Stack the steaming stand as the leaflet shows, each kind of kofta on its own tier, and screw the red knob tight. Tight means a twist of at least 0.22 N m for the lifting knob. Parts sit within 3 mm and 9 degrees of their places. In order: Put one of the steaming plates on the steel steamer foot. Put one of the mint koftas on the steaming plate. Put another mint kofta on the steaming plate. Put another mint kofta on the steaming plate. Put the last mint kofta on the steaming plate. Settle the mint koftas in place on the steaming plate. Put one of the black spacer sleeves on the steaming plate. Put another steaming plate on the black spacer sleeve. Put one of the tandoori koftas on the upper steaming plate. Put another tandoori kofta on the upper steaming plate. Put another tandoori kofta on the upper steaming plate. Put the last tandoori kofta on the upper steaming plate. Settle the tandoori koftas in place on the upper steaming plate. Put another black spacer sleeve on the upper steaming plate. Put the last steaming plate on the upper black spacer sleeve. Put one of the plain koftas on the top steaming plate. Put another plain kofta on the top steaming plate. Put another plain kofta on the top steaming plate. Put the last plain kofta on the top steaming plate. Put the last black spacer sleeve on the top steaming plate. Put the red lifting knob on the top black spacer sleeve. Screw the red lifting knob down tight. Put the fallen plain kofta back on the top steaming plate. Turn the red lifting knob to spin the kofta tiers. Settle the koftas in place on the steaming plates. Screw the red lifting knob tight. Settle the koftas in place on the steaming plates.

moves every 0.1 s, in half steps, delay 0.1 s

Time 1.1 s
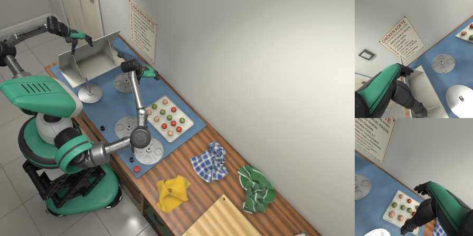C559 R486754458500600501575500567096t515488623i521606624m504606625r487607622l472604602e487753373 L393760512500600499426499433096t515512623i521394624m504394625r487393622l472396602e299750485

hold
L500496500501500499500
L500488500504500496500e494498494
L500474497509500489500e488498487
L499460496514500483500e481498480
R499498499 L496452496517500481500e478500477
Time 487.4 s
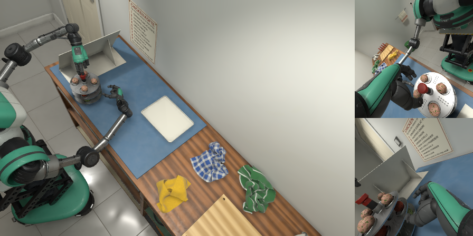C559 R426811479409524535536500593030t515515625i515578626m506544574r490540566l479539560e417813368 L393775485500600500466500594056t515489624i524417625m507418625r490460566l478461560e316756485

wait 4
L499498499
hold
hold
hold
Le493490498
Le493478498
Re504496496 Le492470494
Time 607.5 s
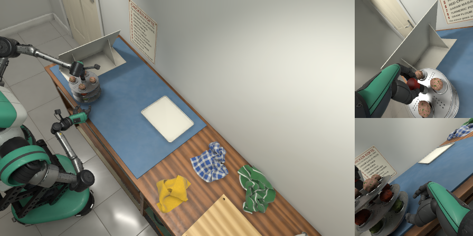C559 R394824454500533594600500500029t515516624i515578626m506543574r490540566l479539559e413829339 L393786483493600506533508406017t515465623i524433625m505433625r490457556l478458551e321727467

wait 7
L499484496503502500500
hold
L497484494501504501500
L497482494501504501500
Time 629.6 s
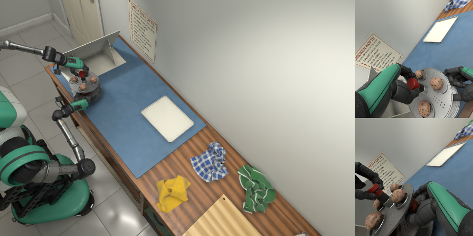C559 R396808469500525597600501499030t515516625i515577625m506543574r490540566l478539559e412827355 L392786484504600508406506466017t516465623i524433625m505433625r490457556l478458551e282744484

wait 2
R497496497
Rt500503500i500497500
Rt500505500i500495500
hold
Rt499505500i499495500
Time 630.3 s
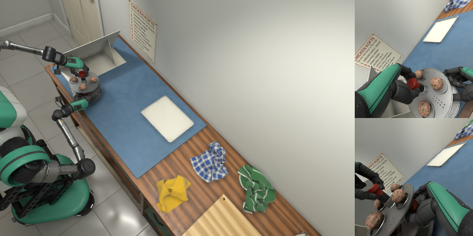C559 R396808469500525597600501499026t516518625i515575625m506543574r490540566l478539559e411827355 L392786484504600508406506466017t516465623i524433625m505433625r490457556l478458551e282744484

Rt499505500i499495500
Rt500505500i500495500
Rt500502499i500497499
Rt501503499i501496499m500500498r500500498l501500499
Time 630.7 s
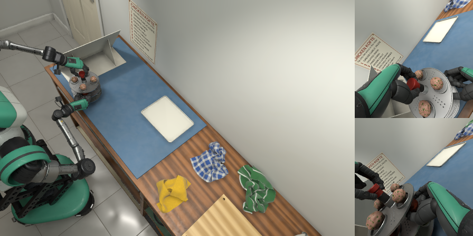C559 R396808469500525597600501499021t515521625i515571626m506543574r490540566l478539559e411827355 L392786484504600508406506466017t516465623i524433625m505433625r490457556l478458551e282744484

Rt500504499m500500497r500500497l501500498
Rm500500497l501500497
Rm500500497r500501498
hold
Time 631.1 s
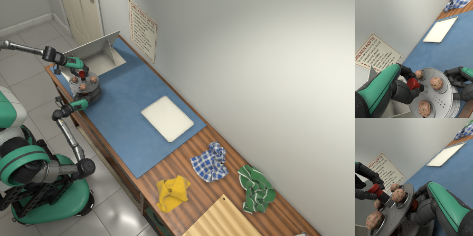C559 R396808469500525597600501499021t515521624i515570625m506543572r490540563l479539557e411827355 L392786484504600508406506466017t516465623i524433625m505433625r490457556l478458551e282744484

hold
hold
R499496496
R499494496
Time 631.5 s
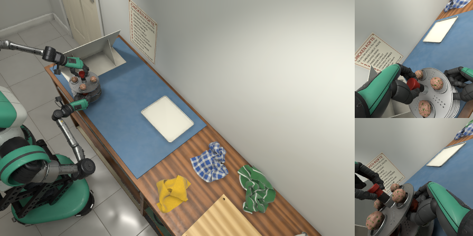C559 R396808469500525597600501499021t515521624i515570625m506543570r490541562l479539556e411827355 L392786484504600508406506466017t516465623i524433625m505433625r490457556l478458551e282744484

R497494497
R494494497
R492494497
R490496496
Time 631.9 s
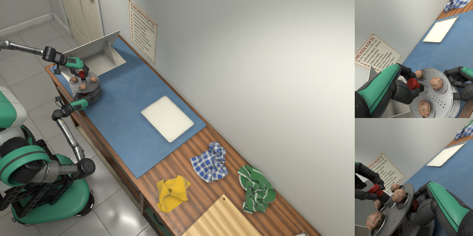C559 R396808469500525597600501499021t515521624i515570625m506543570r490541562l479539556e411827355 L392786484504600508406506466017t516465623i524433625m505433625r490457556l478458551e282744484

R490498496
hold
R496498496
hold
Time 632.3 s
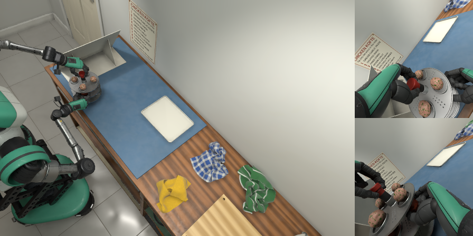C559 R394808469500525597600501499021t515521624i515570625m506543570r490541562l479539556e411827356 L392786484504600508406506466017t516465623i524433625m505433625r490457556l478458551e282744484

R496500496
Rt502504499r500500499
hold
hold
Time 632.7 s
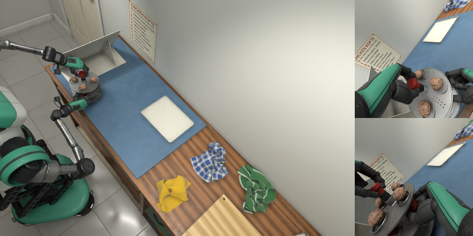C559 R394808469500525597600501499020t515522624i515570625m506543570r490541562l479539556e411827356 L392786484504600508406506466017t516465623i524433625m505433625r490457556l478458551e282744484

Rt500502500i500498500
Rt500501500i500499500
Rt499499500i500501500
Rt499499500i500501500
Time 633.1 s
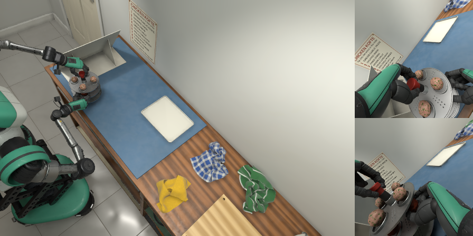C559 R394808469500525597600501499021t516521624i515571626m506543570r490541562l479539556e411827356 L392786484504600508406506466017t516465623i524433625m505433625r490457556l478458551e282744484

Rt499498500i500502500
Rt500497500i500503500
Rt500496500i500504500
Rt500497500i500504500m500500502r500500502l500500501
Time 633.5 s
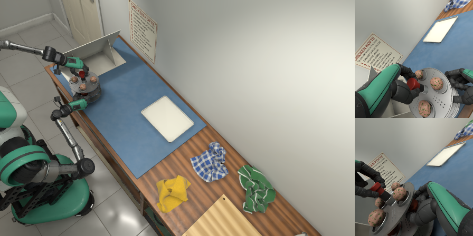C559 R394808469500525597600501499025t515519624i515574626m506543570r490541562l479539556e411827356 L392786484504600508406506466017t516465623i524433625m505433625r490457556l478458551e282744484

Rm500500503l500500502
Rm500500504r500500502
Rr500500502l500500502
hold
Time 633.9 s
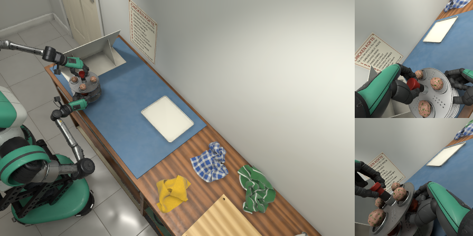C559 R394808469500525597600501499029t515516624i515577626m506543573r490541564l479539558e411827356 L392786484504600508406506466017t516465623i524433625m505433625r490457556l478458551e282744484

Rr500500502
Rr500499501l500500501
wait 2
R498498480
R498498463
R498498452
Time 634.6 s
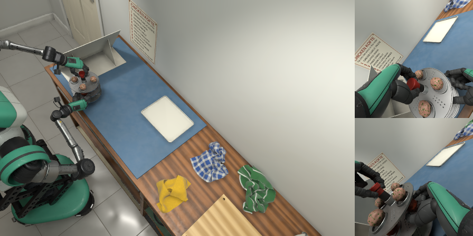C559 R394808467500525597600501499029t515516624i515577626m506543574r490540566l478539560e411827355 L392786484504600508406506466017t516465623i524433625m505433625r490457556l478458551e282744484

R498500449499500499500e514498462
R497506450496500498500e515496464
R497514453493500501500
R498524463492500500500
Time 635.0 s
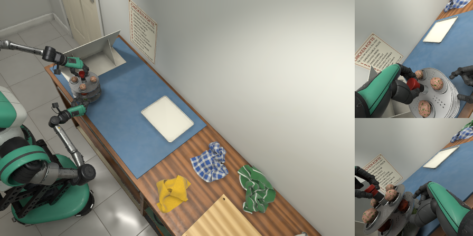C559 R394810457500527596600500500029t515516624i515577626m506543574r490540566l478539560e413827347 L392786484504600508406506466017t516465623i524433625m505433625r490457556l478458551e282744484

R498532472492500500500
R498540480494500500500
R497542489496500501500
R497540494497500500500e500502486
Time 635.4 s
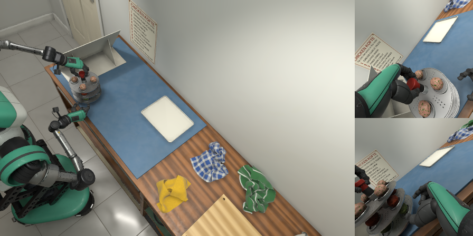C559 R394817453500532595600501499029t515516624i515577626m506543574r490540566l478539560e413828341 L392786484504600508406506466017t516465623i524433625m505433625r490457556l478458551e282744484

R497534497
R499518499
R497506497
hold
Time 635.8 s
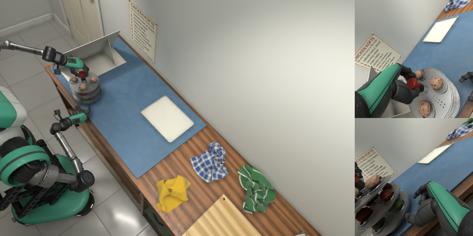C559 R394823453500533595600501499029t515516624i515577626m506543574r490540566l478539560e413829339 L392786484504600508406506466017t516465623i524433625m505433625r490457556l478458551e282744484

hold
hold
hold
hold
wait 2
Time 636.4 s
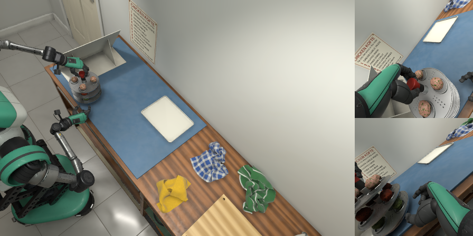C559 R394823453500533594600501499029t515516624i515577626m506543574r490540566l478539560e413829339 L392786484504600508406506466017t516465623i524433625m505433625r490457556l478458551e282744484

hold
L499484496501502499500
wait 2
L496482496501502499500
L496482496501504499500
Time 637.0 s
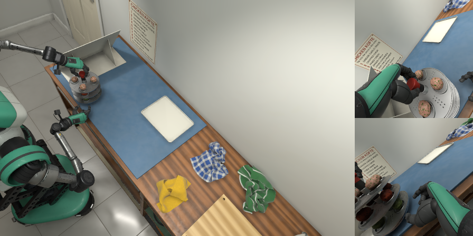C559 R394823453500533594600501499029t515516624i515577626m506543574r490540566l478539560e413829339 L392786484504600508406506467017t516465623i524433625m505433625r490457556l478458551e282744484

L496482496500506497500
L499482496500506497500
L499482496501506499500
L497482494500506500500e499496499
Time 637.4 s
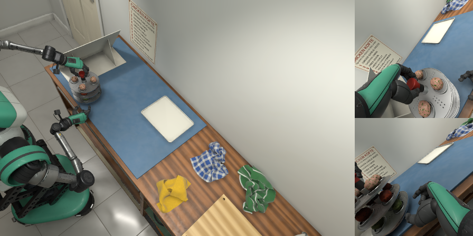C559 R394823453500533594600501499029t515516624i515577626m506543574r490540566l478539560e413829339 L392786484505600508405507470016t516465623i524433625m505433625r490457556l478458551e281745484

L497484494500508500500e496498498
L496484496501510499500e496500498
L496484496501510499500e497502500
L497480497500512497500e494502500
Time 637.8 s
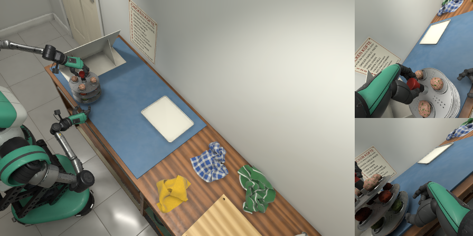C559 R394823453500533594600501499029t515516624i515577626m506543574r490540566l478539560e413829339 L392786484504600507403506475016t516465623i524433625m505433625r490457556l478458551e281746484

L499482496500512497500e496504501
L496484496501514499500e497502500
L496484496501514499500e497502500
L497482497501516499500e499504501
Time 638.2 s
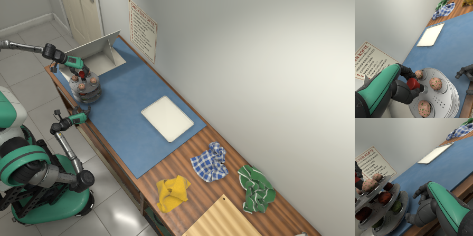C559 R394823453500533594600501499029t515516624i515577626m506543574r490540566l478539560e413829339 L392786484506600507402507484016t516465623i524433625m505433625r490457556l478458551e280747485

L499482496500518497500e500508503
L499482496500520497500e499504501
L496482496500520500500
L496482496500520500500
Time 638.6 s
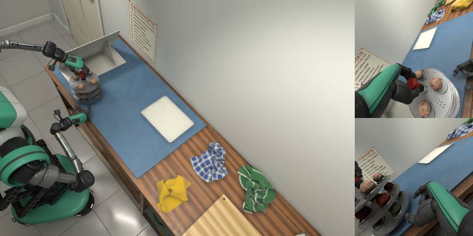C559 R394823453500533594600501499029t515516624i515577626m506543574r490540566l478539560e413829339 L392786484507600506400507496016t516465623i524433625m505433625r490457556l478458551e280748485

L496482496501522499500
L496482496500522497500
L499482496500524497500
L499482496499524499500
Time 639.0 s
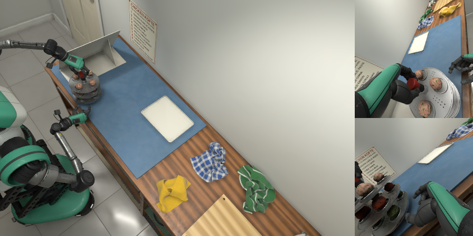C559 R394823453500533594600501499029t515516624i515577626m506543574r490540566l478539560e413829339 L391786484507600505401506511016t516465623i524433625m505433625r490457556l478458551e280750486

L497482497500524500500
L497482497501526499500
L496480496500526497500
L497482494500526497500
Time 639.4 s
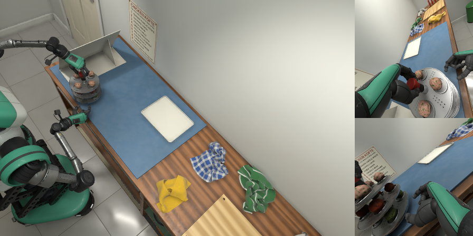C559 R394823453500533594600501499029t515516624i515577626m506543574r490540566l478539560e413829339 L392786485508600504404506528016t516465623i524433625m505433625r490457556l478458551e282752487

L497480497500526497500e513500502
L499482496501526499500e518498502
L497482497500526500500e518500502
L499482496500526500500e521500502
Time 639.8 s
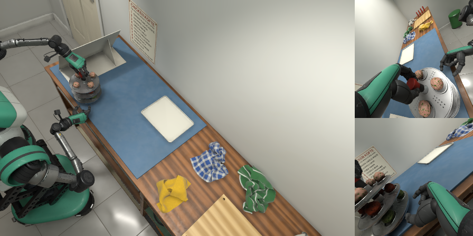C559 R394823453500533594600501499029t515516624i515577626m506543574r490540566l478539560e413829339 L392786485509600502411507545016t516465623i524433625m505433625r490457556l478458551e285753488

L497484497499526499500e521500502
L497480497500526497500e518502502
L496482496501524499500e521500502
L497482494501524499500e520498500
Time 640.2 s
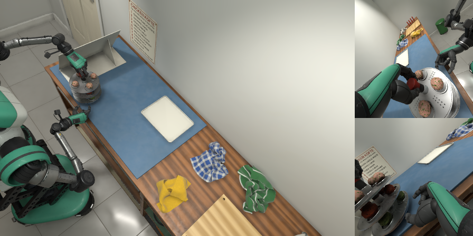C559 R394823453500533594600501499029t515516624i515577626m506543574r490540566l478539560e413829339 L392786485509600500420507560016t516465623i524433625m505433625r490457556l478458551e288754488

L499482496499524499500e523500500
L497484497500524500500e524496499
L497484497500522500500e521498499
L499480496501520499500e521498499
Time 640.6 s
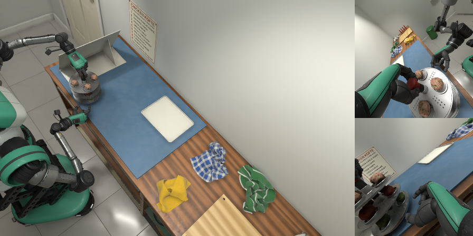C559 R394823453500533594600501499029t515516624i515577626m506543574r490540566l478539560e413829339 L392786485509600499432507573016t516465623i524433625m505433625r490457556l478458551e293754488

L497482497500520500500e520498498
L497482497499520499500e520496498
L499482496499518499500e520496498
L497484494500516500500e520498498
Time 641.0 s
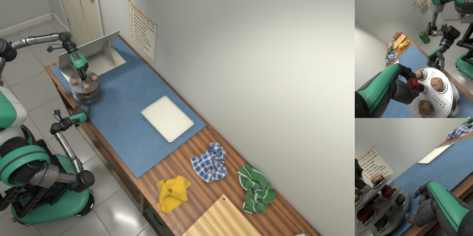C559 R394823453500533594600501499029t515516624i515577626m506543574r490540566l478539560e413829339 L392786485509600498443507582016t516464623i524433625m505433625r490457556l478458551e297754488

L496484496500516500500e517498498
L497482497500516500500e517500498
L497482497500514497500e514498497
L499482496501512499500e516494496
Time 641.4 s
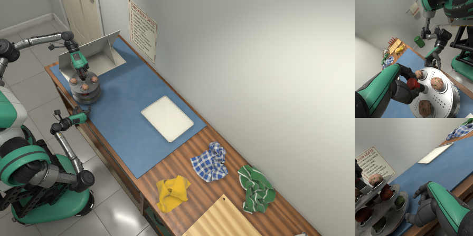C559 R394823453500533594600501499029t515516624i515577626m506543574r490540566l478539560e413829339 L392786485508600497452507588016t516464623i524433625m505433625r490457556l478458551e301755488

L496484496500510500500e510494496
L499482496500510500500e513494496
L497484497500510500500e510498499
L496484496500508500500e510498499
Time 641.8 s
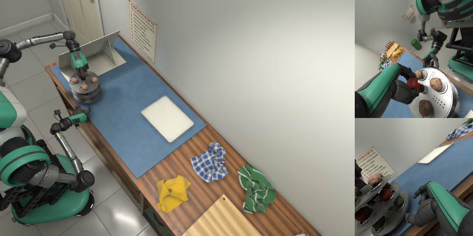C559 R394823453500533594600501499029t515516624i515577626m506543574r490540566l478539560e413829339 L392786485508600496459507591016t516464623i524433625m505433625r490457556l478458551e303755488

L496484496499506499500e507498499
L496484496499506499500e506496497
Le507496499
L499482496500504500500
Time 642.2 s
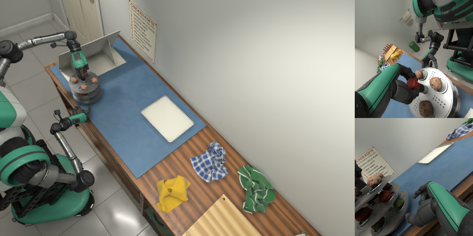C559 R394823453500533594600501499029t515516624i515577626m506543574r490540566l478539560e413829339 L392786485508600495464507593016t516464623i524433625m505433625r490457556l478458551e305755488

hold
hold
L496482496500502500500
hold
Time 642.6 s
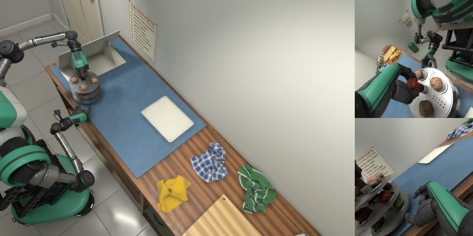C559 R394823453500533594600501499029t515516624i515577626m506543574r490540566l478539560e413829339 L392786485508600495466507594016t516464623i524433625m505433625r490457556l478458551e306755487

hold
hold
hold
hold
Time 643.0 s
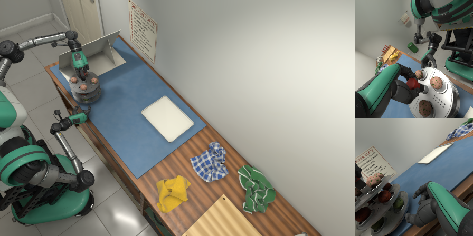C559 R394823453500533594600501499029t515516624i515577626m506543574r490540566l478539560e413829339 L392786485507600495466507594016t516464623i524433625m505433625r490457556l478458551e306755487

hold
hold
hold
hold
